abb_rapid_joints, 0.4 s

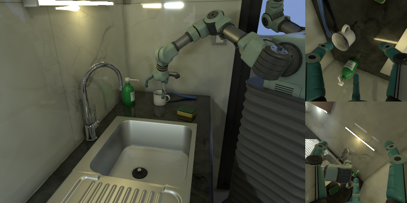R joints 104 16 -27 119 -125 88 -74, 330 60 1543, 31 95 -7, 95 -31 4, 142, tips 0 -82 147, 71 41 147, -71 41 147. L joints 112 -15 129 96 82 68 66, 605 324 999, 42 -12 -90, -88 17 -44, 124, tips 0 70 147, 60 -35 147, -60 -35 147. Torso joints 417. Camera -372 955 1434, 78 -47 -41, -52 -85 -2
T_ROB_R: MoveAbsJ [104.4,16.2,-26.6,118.9,-125.3,88.3,-74.1], vmax, fine, tool0;
T_ROB_R: g_MoveTo 142.1;
T_ROB_R: Set_thumb [0.0,-81.8,146.7];
T_ROB_R: Set_index [70.7,40.8,146.7];
T_ROB_R: Set_middle [-70.7,40.8,146.7];
T_ROB_L: MoveAbsJ [111.6,-15.0,129.1,95.8,81.9,67.9,65.6], vmax, fine, tool0;
T_ROB_L: g_MoveTo 123.5;
T_ROB_L: Set_thumb [0.0,70.2,146.8];
T_ROB_L: Set_index [60.4,-35.1,146.7];
T_ROB_L: Set_middle [-60.0,-34.6,146.5];
Set_torso [417.3];

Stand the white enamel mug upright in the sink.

T_ROB_R: MoveAbsJ [104.4,16.1,-26.6,119.0,-125.3,88.3,-74.0], vmax, fine, tool0;
T_ROB_L: MoveAbsJ [109.7,-18.3,130.5,88.8,84.6,66.6,65.2], vmax, fine, tool0;
T_ROB_L: Set_thumb [0.0,69.5,146.7];
T_ROB_L: Set_index [60.7,-35.3,146.6];
T_ROB_L: Set_middle [-60.4,-34.7,146.4];
